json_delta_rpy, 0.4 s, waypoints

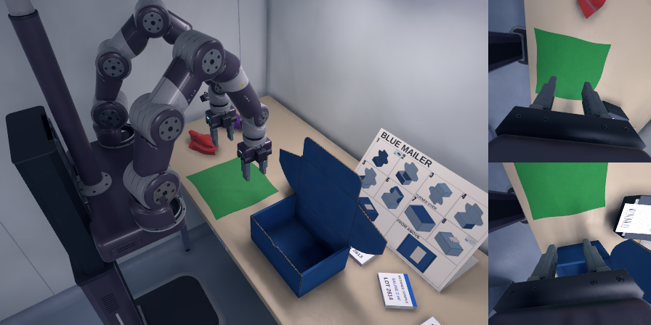R 388 -117 189, -1 0 -100, 100 0 -1, 50. L 386 95 190, -1 0 -100, 100 0 -1, 50. Base. Camera -44 -820 951, 37 66 -66, 86 -51 -3

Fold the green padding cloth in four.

{"right": {"position": {"x": -0.5, "y": -0.8, "z": 0.1}, "rotation": {"roll": 0.2, "pitch": 0.0, "yaw": 0.0}}, "left": {"position": {"x": -0.5, "y": -0.8, "z": 0.3}, "rotation": {"roll": 0.2, "pitch": 0.0, "yaw": 0.0}}, "base": {"forward": 1.5, "left": 49.4, "turn_left": 1.2}}
